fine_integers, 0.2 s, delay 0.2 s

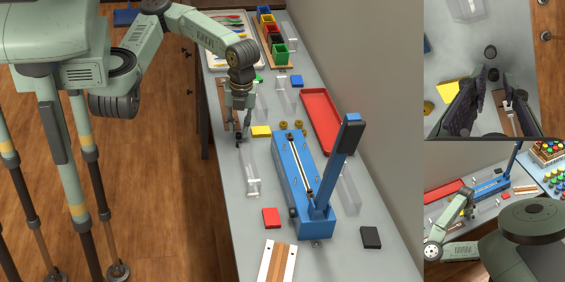R 560 40 37, 0 0 -100, -97 26 0, 26. Base. Camera 354 -1019 921, 9 75 -66, 99 -11 1
55966,3974,3704,-19165,24889,-48,2567,0,0,0

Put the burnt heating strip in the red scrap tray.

57975,2304,10925,-19698,24481,-17,2167,3,10,1
